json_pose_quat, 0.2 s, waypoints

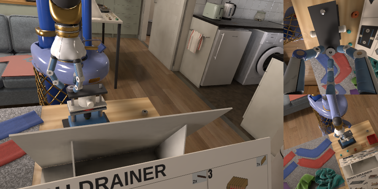R 468 -175 981, 0 0 -100, 59 -81 0, 37, tips 0 -26 147, 23 13 147, -23 13 146. Base. Camera 980 -381 1285, -61 61 -52, 65 75 12
{"arm": {"position": [0.468, -0.175, 0.981], "rotation": [0.002, 0.950, 0.312, 0.000], "gripper": 0.037, "thumb": [0.000, -0.026, 0.147], "index": [0.023, 0.013, 0.147], "middle": [-0.023, 0.013, 0.146]}, "base": [0.000, 0.000, 0.000]}

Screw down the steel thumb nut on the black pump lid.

{"arm": {"position": [0.468, -0.175, 0.980], "rotation": [0.000, 0.847, 0.532, -0.001]}}
